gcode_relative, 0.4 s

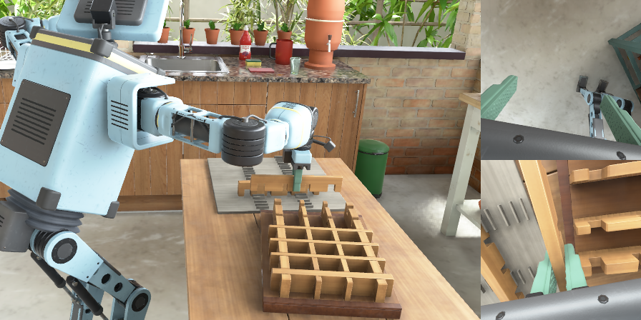R 358 -549 110, 0 1 -100, -72 -70 0, 12. L 408 437 240, 0 0 -100, 0 -100 0, 110. Base. Camera -777 -1239 706, 73 58 -37, 64 -77 5

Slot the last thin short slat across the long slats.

T1 G91 G1 X-45.6 Y-79.4 Z0.9 A-0.2 B0.0 C-4.3 S0.0
